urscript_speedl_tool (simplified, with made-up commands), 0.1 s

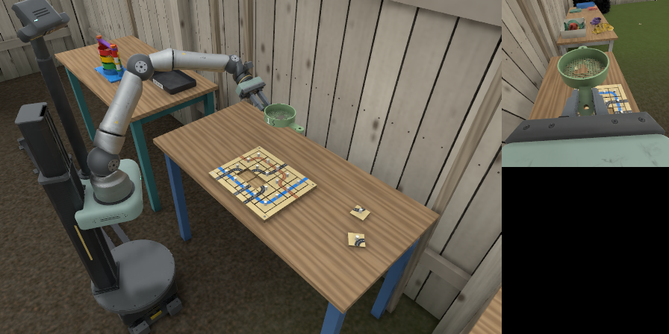R 52 709 1224, 57 49 -66, -76 0 -65, 25. Base. Camera 1809, 0 64 77, 100 0 0

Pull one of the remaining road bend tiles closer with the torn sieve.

speedl(in_tool([0.077, -0.013, 0.279, -0.01, -0.07, 0.05]), a=5)
rq_move(255)
set_base([0.000, 0.000, 0.00])
